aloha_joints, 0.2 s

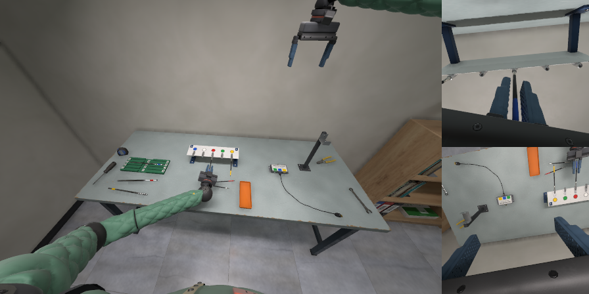R joints 124 47 -107 92 -67 97 -136, 800 -298 741, 0 0 -100, 0 100 0, 110. L joints 27 34 -67 98 -53 -56 81, 790 105 117, 100 -4 -8, 6 95 31, 16. Torso joints 914. Camera 149 2 880, 74 3 -67, 4 -100 0
[0.472, 0.586, -1.168, 1.709, -0.928, -0.972, 1.407, 0.15, 2.169, 0.814, -1.874, 1.611, -1.170, 1.695, -2.381, 1.00, 0.914]

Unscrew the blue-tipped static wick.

[0.556, 0.598, -1.290, 1.697, -0.924, -1.082, 0.935, 0.15, 2.169, 0.815, -1.874, 1.611, -1.170, 1.695, -2.380, 1.00, 0.914]
